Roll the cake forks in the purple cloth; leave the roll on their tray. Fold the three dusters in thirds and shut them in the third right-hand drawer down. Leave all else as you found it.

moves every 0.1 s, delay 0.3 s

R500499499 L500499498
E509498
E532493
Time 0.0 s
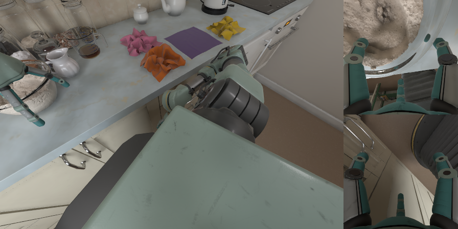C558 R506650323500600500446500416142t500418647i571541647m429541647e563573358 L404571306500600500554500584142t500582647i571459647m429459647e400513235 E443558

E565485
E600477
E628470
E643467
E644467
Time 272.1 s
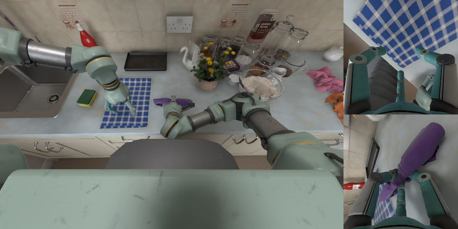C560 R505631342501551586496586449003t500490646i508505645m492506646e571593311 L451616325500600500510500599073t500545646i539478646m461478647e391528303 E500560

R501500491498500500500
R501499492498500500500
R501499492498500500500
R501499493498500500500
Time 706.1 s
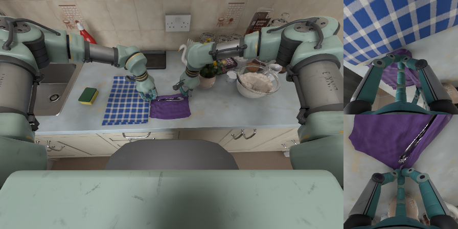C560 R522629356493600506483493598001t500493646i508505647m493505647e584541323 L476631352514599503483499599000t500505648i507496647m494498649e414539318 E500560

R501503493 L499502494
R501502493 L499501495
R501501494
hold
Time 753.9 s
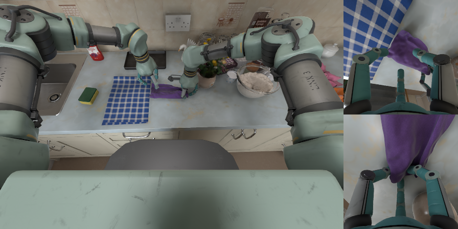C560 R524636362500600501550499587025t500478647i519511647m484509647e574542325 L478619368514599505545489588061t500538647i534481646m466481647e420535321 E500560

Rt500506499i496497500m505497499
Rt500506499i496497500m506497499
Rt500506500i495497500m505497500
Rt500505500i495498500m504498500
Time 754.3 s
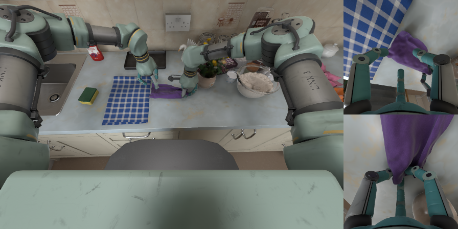C560 R524636362500600501550499587015t500484647i515509647m489506647e574542325 L478620368514599505545489588061t500538647i534481646m466481647e420535321 E500560

Rt500505500i495498500m505497500
Rt500506499i495497499m506497499
Rt500507499i494496499m506496499
Rt500503499i494496499m502498499
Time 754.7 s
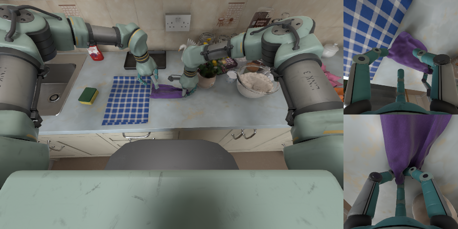C560 R524636362500600501550499587005t500489647i511507647m494504647e574542325 L478620368514599505545489588061t500538647i534481646m466481647e420535321 E500560

Rt500504498i497498498m504497498
R501501499t500513494i487492492m514491491
Rt500520489i478488485m523487484
Rt500525485i473484479m529484477
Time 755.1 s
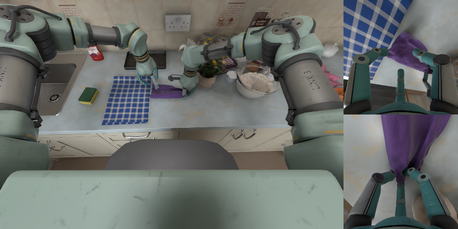C560 R524635362500600502550498587003t500489649i510506648m494503649e574542325 L478619368514599505545489588061t500538647i534481646m466481647e420535321 E500560

R501500499
hold
hold
hold
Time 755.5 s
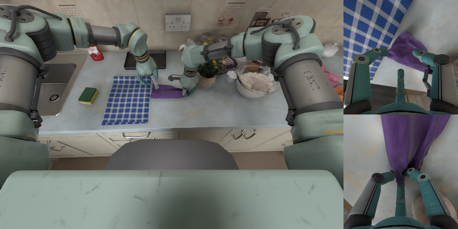C560 R524635362501600501550499587001t500491648i509505648m495503648e574542325 L478620368514599505545489588061t500538647i534481646m466481647e420535321 E500560

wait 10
R500501499
hold
R500500498i474485480
hold
hold
R501500499
hold
hold
hold
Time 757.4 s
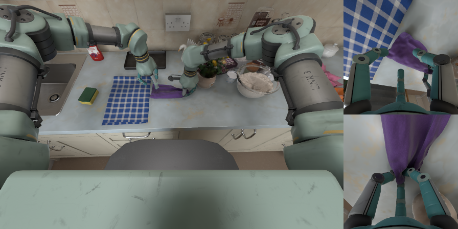C560 R524635362501600501550499587001t500491648i509505648m495504648e574542325 L478619368514599505545489588061t500538647i534481646m466481647e420535321 E500560

hold
R501501499
hold
hold
R501500499
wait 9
R502500498501500500500 L501500498t500504500i503498500m497498500
R505499497502500500500 L503501496500500501500
R509498496503500500500 L505503494499501502500m497498500
R512497495504500501500 L506505493499501503500
R513497495505500501500t500523486 L507505493498502503500
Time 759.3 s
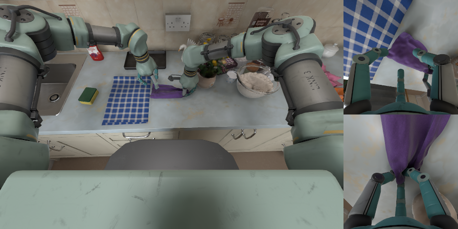C560 R525635362500600502550498587001t500491648i509505648m495504648e575542325 L478620368514599505545489588066t500541647i536480646m465480647e421535321 E500560

R513497495505500501500 L507506492498502503500
R513498495505500500500 L507505492498502503500
R512498495505500500500 L506506492499501503500
R512499495505500500500 L506506492499501503500
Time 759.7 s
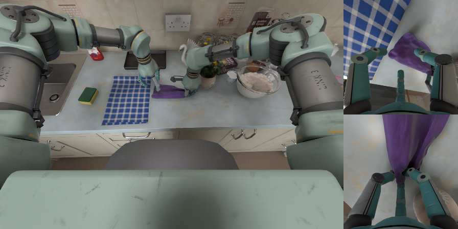C560 R528635361500600507550494586001t500491648i509505648m495504648e580540323 L480622366511599503547492588069t500542647i537479646m463479647e423536322 E500560

R511499495504500500500 L506506492499501503500
R510499496504500500500 L506505493499501503500
R508498497 L505503495499501502500
hold
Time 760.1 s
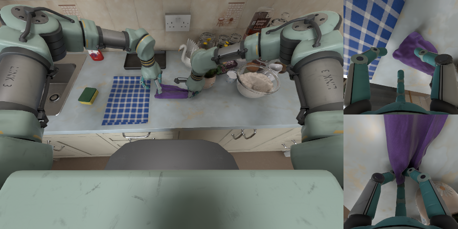C560 R532635360500599513550489586001t500491648i509505648m495504648e585538322 L482624364508600501549495587069t500542647i537479646m463479647e427536323 E500560

hold
L500499498
hold
hold
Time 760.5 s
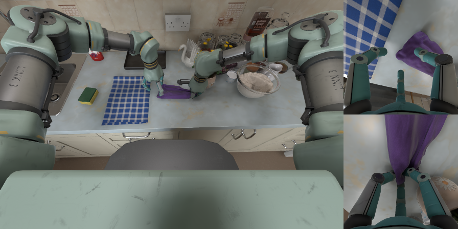C560 R535635360499599515550487586001t500491648i509505648m495504648e587538321 L483626363505600500550497587069t500542647i537479646m463479647e428537323 E500560

L501501498500500501500
L502504497500500502500
R500499498 L504509496500500503500
L505512495500500504500
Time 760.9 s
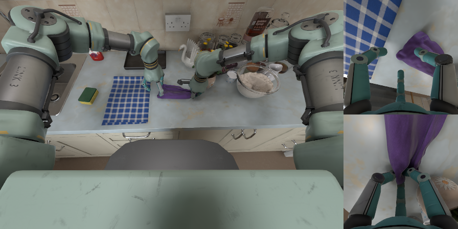C560 R535635360499599515550487586001t500491648i509505648m495504648e587538321 L483626362505600500550497587069t500542647i537479646m463479647e429537323 E500560

L505515495500500504500
L504515496
L503514497500500502500
L501510498
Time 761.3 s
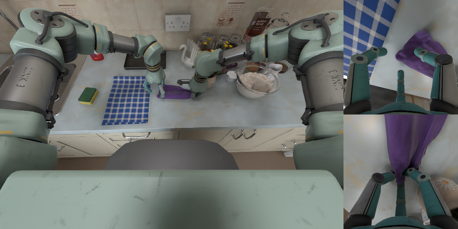C560 R535635359499599515550487586001t500491648i509505648m495504648e587538321 L485631361501600500550500587069t500542647i537479646m463479647e433539324 E500560

hold
hold
hold
hold
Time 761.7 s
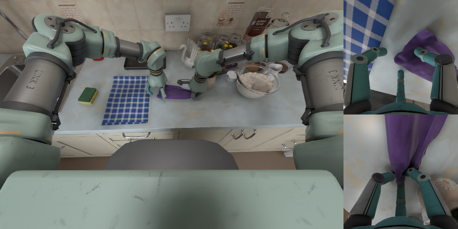C560 R535635359499599515550487586001t500491648i509505648m495504648e587538321 L485634361499600500550501587069t500542647i537479646m463479647e435541325 E500560

L500499499
L500501499
L500502499
L499503499
L499502499
L499501499
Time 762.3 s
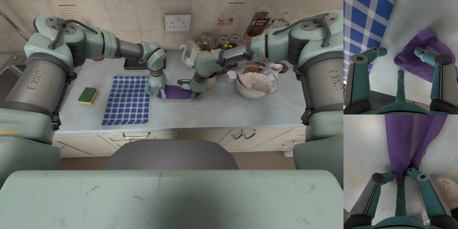C560 R535635359499599515550487586001t500491648i509505648m495504648e587538321 L485635361500600500550501587069t500542647i537479646m463479647e435542325 E500560

hold
hold
Lt500495500i496502500m504502500
hold
Lt500494500i496502500m504502500
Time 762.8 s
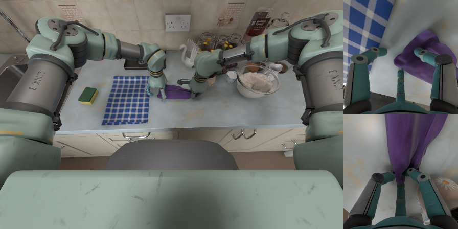C560 R535635359499599515550487586001t500491648i509505648m495504648e587538321 L485636361500600500550500587067t500541647i536479646m464479647e435543325 E500560

Lt500494500i496502500m504503500
Lt500494500i496502500m504503500
Lt500494500i496502500m504503500
Lt500494500i496503500m505502500
Lt500494500i496503500m505502500
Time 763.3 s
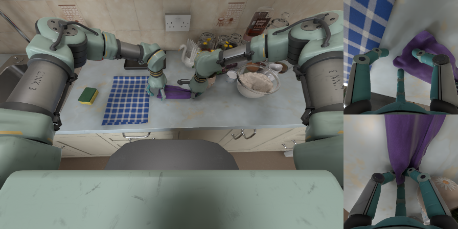C560 R535635359499599515550487586001t500491648i509505648m495504648e587538321 L485636361500600500550500587056t500535647i532482647m468482647e435543325 E500560

L500500498t500494500i496502500m505502500
Lt500494500i496502500m504503500
Lt500494500i496502500m504503500
Lt500495500i496502500m504503500
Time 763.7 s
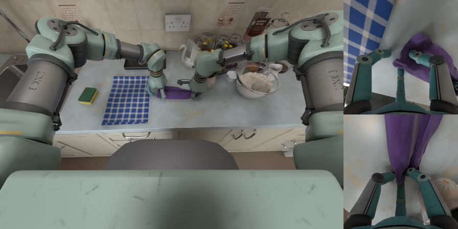C560 R535635359499599515550487586001t500491648i509505648m495504648e587538321 L485636361500600500550500587044t500528647i527485646m473484647e435543325 E500560

Lt500495500i496502500m505503500
Lt500495500i496502500m505503500
L499501499t500495500i496503500m505503500
Lt500495500i496503500m505503500
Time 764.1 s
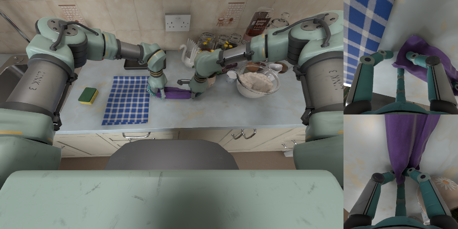C560 R535635360499599515550487586001t500491648i509505648m495504648e587538321 L485636361500600500550500587033t500521647i523487646m478487647e435543325 E500560

L499500499t500495500i496503500m505503500
Lt500495500i496502500m505503500
Lt500494500i496502500m506503500
Lt500494499i496502500m506503499
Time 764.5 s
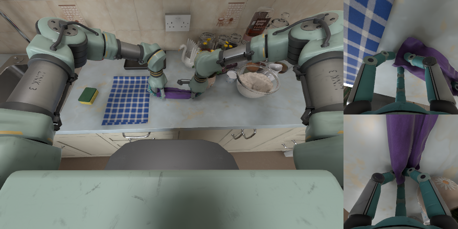C560 R535635360499599515550487586001t500491648i509505648m495504648e587538322 L485636362500600500550500587022t500516647i518490647m482490647e435543325 E500560

Lt500494499i496502500m506504499
Lt500494499i496503500m506504499
Lt500495500i495503500
Lt500494500i495503500m506504499
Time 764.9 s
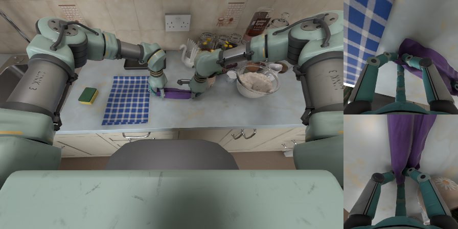C560 R535635360499599515550487586001t500491648i509505648m495504648e587538322 L485636361500600500550500587010t500509647i513492647m488493647e435543325 E500560

Lt500495499i495503500m506504499
Lt500499498i494504499m507505498
L498501498t500499498i493504498m503502498
Lt500491496i491505495m509506495
